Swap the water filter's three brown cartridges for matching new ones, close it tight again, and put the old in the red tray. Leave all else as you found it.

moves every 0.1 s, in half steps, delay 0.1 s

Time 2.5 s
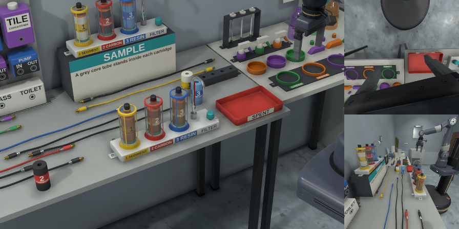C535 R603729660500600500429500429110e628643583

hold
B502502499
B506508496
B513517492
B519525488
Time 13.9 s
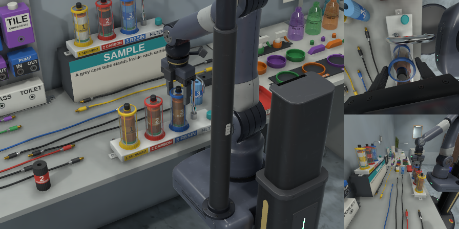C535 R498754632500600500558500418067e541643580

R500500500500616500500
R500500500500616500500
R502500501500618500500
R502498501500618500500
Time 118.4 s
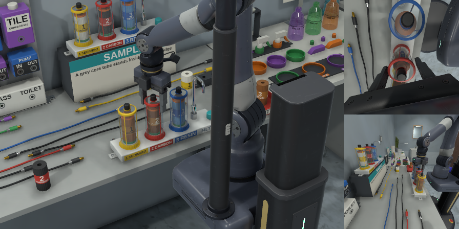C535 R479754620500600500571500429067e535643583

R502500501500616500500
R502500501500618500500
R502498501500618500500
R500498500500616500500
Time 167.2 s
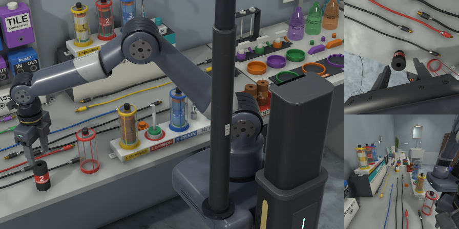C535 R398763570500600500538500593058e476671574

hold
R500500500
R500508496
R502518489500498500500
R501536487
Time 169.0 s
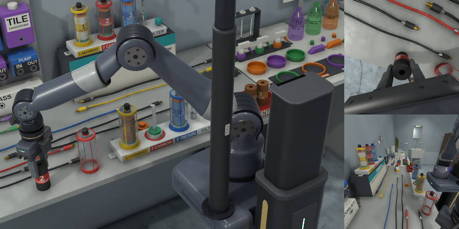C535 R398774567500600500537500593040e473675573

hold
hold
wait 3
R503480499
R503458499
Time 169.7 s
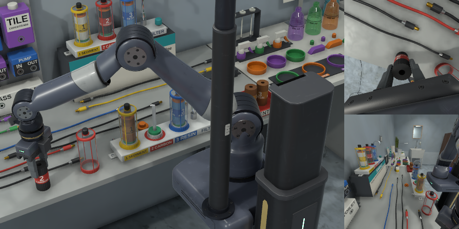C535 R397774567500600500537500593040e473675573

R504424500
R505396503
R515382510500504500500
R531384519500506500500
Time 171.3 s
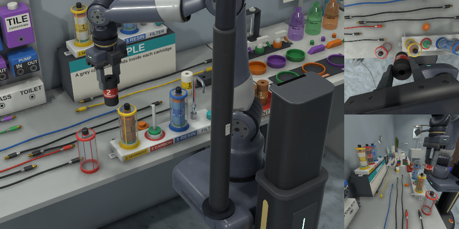C535 R451721602499600500573501568040e532643580

R601468565501522498500
R591470562501520498500
R569478545501516498500
R543486529501510498500
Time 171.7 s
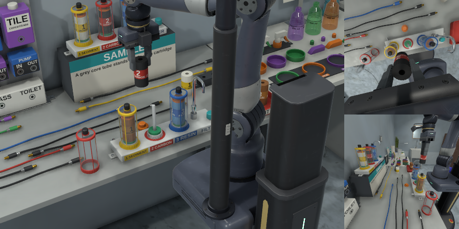C535 R473714617499600500584501554040e547643575

R521492515
R506498506500502500500
hold
R502500501
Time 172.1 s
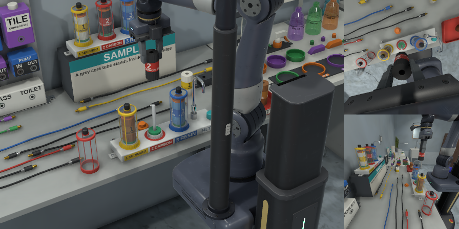C535 R478712620500600500586500550040e549643573

R502500501
R502510501
R500526500
R500550500
R502570501
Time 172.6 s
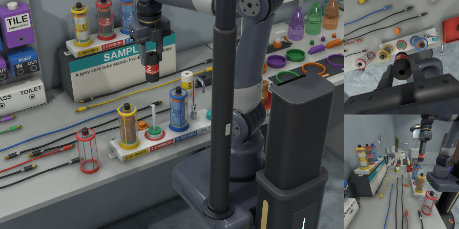C535 R478715621500600500587500550040e549643573

R501582503
R499582502
R500564500
R502542501
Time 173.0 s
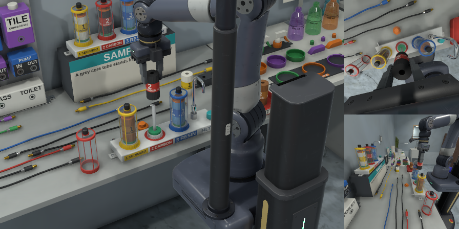C535 R478732621500600500587500550040e544643576

R502526501
R503516499
R502506501
hold
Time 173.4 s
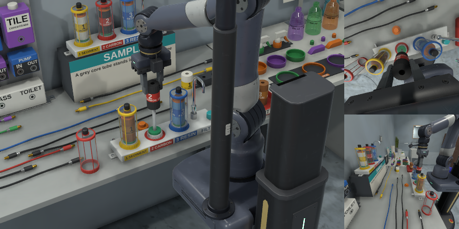C535 R478739621500600500587500550040e542642578

hold
R501500498
hold
R502510501
R502522501
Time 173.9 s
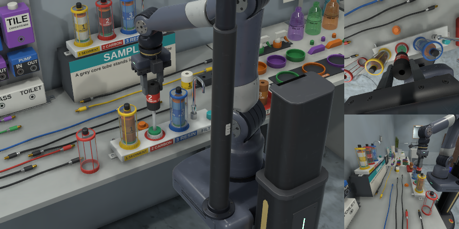C535 R478740621500600500587500550040e542643578

R502538501
R500548500
R500554500
R503554499
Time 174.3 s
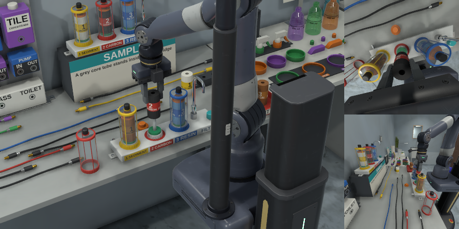C535 R478749621500600500587500550040e538643580

R503552499
R502546501
R500532500
R503518499
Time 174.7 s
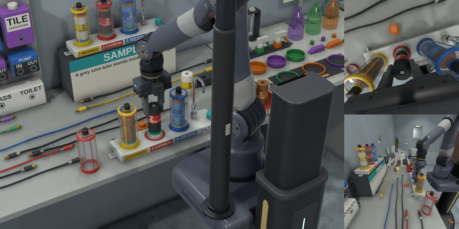C535 R478760621500600500587500550040e531644585

R503508499
hold
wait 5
R502500501500500500518
hold
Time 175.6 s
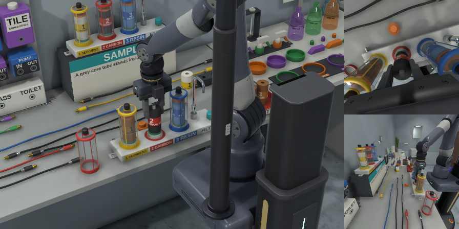C535 R479762621500600500587500550040e530644586

hold
hold
R500492500
R500474500
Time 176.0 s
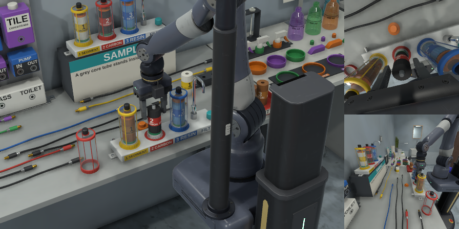C535 R479762621500600500587500550058e530644586

R499456502
R499440506
R491446518500502500493
R482488536500506500500
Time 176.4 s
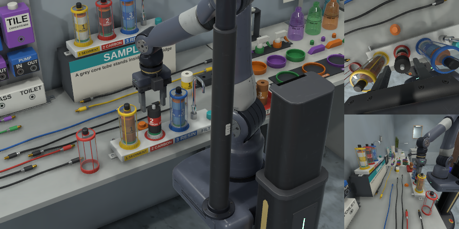C535 R478753621500600500587500550058e535643583

R472534553498508499488
R464566565498510499500
R463586567500510500496
R472600553502508501500
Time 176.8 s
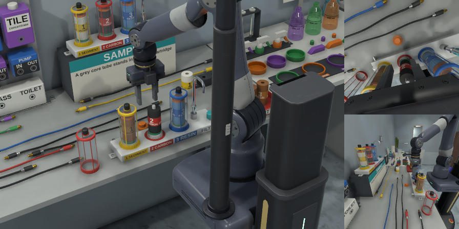C535 R472758632500600499589500545043e525645591

R482596536502506501500
R492572516
R500542504
R503518499
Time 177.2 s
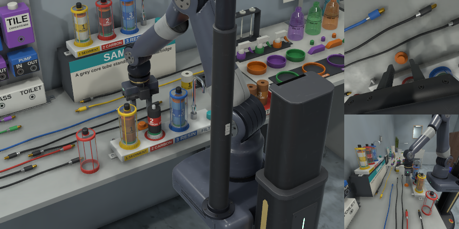C535 R468778640501600499591500541039e510653605

hold
hold
R499510497
R498524499
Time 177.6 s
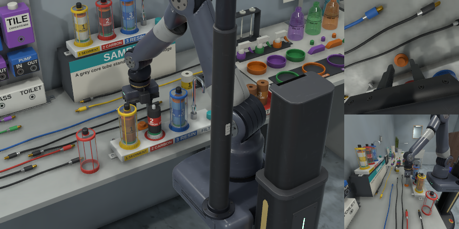C535 R468780640500600500591500541039e508654606

R500530500
R500528500
R501516498
hold
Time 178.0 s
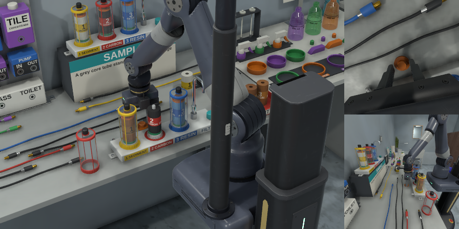C535 R467786640500600500591500541039e505657609

hold
R502498501500500500460
hold
hold
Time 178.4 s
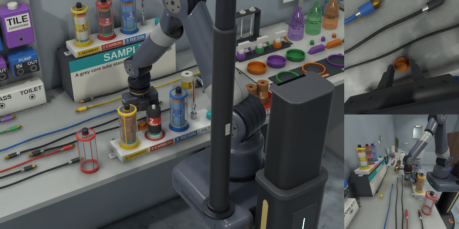C535 R467787640500600500591500541035e504657609

hold
hold
hold
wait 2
R501482498
